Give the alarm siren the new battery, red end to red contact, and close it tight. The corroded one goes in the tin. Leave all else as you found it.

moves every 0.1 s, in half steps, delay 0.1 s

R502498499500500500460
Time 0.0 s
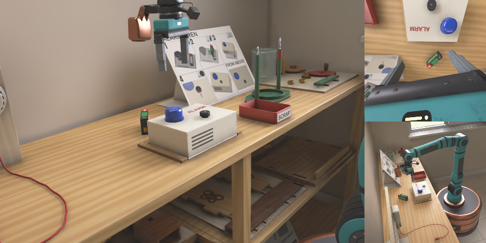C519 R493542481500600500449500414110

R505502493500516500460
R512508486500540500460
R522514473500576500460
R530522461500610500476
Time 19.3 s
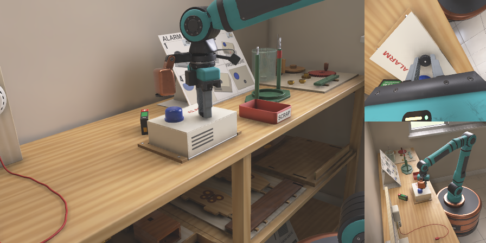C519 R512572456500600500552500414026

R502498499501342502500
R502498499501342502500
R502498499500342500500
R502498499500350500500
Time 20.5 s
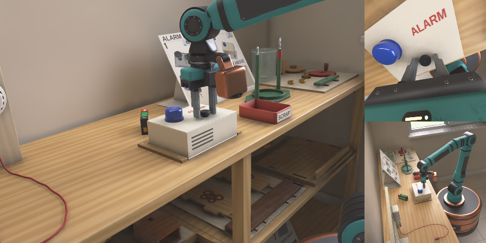C519 R512572455500600500586500552040

R500498500500546500500
R500498500500590500500
R500498500500632500500
R502498499501648502500
R503498500501656502500
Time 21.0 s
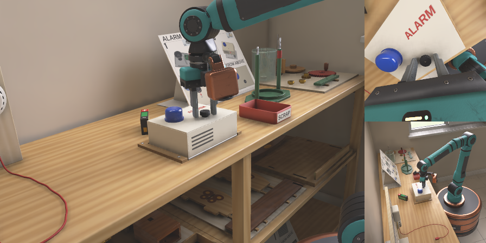C519 R512572456501600500599499512040

R503498500501658502500
R503498500500658500500
R502498499498658501500
R502498499500658500500
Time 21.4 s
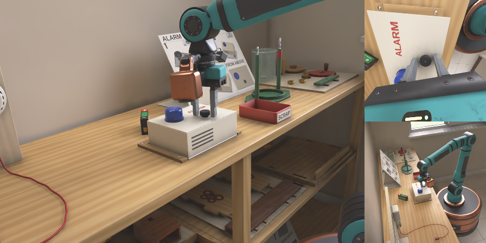C519 R512572456501600500577500436040

R502498499501658502500
R502498499501658502500
R502498499501658502500
R502498499500658500500
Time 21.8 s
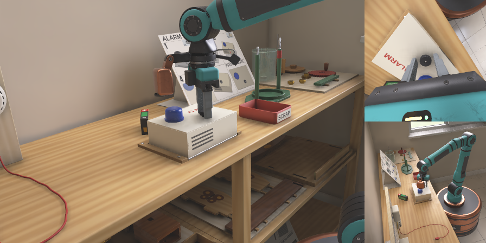C519 R512572456500600500507500400040

R502498499500658500500
R502498499500658500500
R502498499500658500500
R502498499500658500500
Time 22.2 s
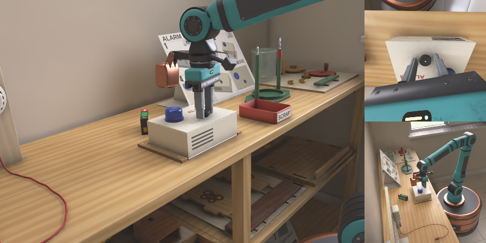C519 R512572456500600499432500426040

R502498499500658500500
R500498500502658499500
R500498500502658499500
R500498500500658500500
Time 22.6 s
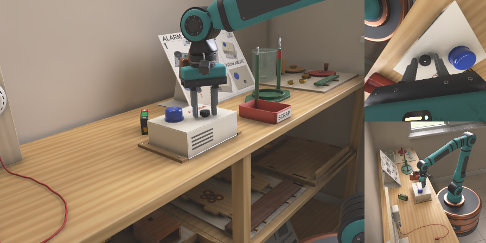C519 R512572456500600500400500499040

R502498499500658500500
R502498499500658500500
R502498499499656498500
R502498499499646498500
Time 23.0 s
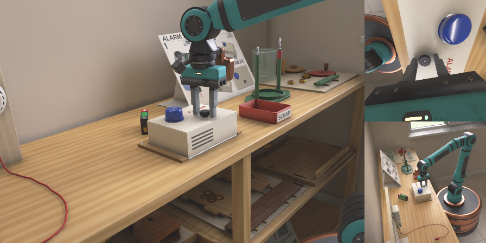C519 R512572456499600500430499572040

R502498499500630500500
R502498499500594500500
R502498499500556500460
hold
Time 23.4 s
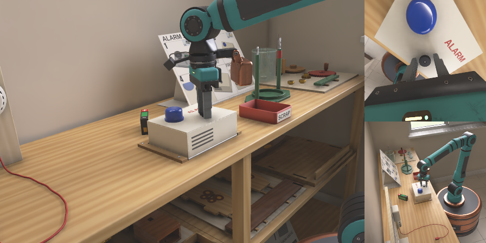C519 R512572456500600500487500599040

hold
hold
R503498500500498500500
R503498500500464500500
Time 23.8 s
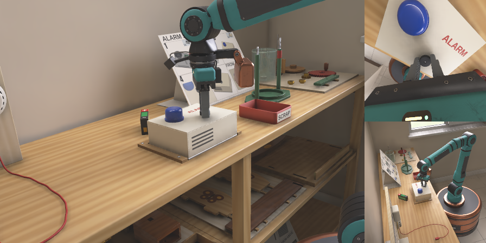C519 R512572456500600500494500600026

R503498500500420500500
R502498499500378500500
R502498499500356500500
R501498502500346500500
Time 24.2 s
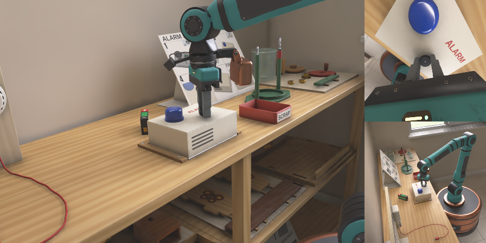C519 R512572456500600500457500590026

R501498502500344500500
R501498502500342500500
R501498502500342500500
R500498500500342500500
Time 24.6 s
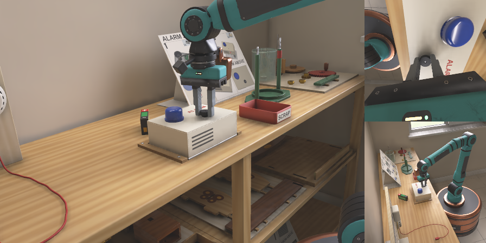C519 R512572456500600500405500532026

R500498500500342500500
R500498500500342500500
R500498500500342500500
R500498500501342502500
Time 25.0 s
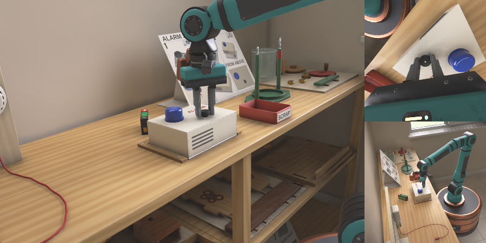C519 R512572456500600500412500453026

R500498500501342502500
R500498500501340502500
R500498500501340502500
R500498500501340502500
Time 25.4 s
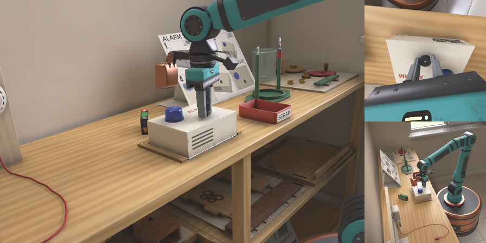C519 R512572456500600500473500404026

R500498500500342500500
R499498498500342500500
R499498498500342500500
R499498498500342500500
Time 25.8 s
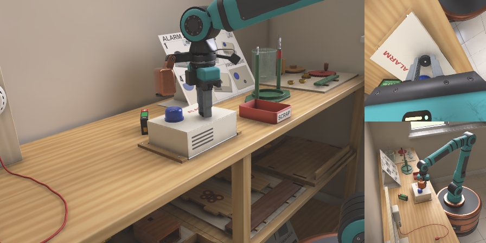C519 R512572456500600500552500415026

R499498498500342500500
R500498497500342500500
R500498497501342502500
R500498497501350502500
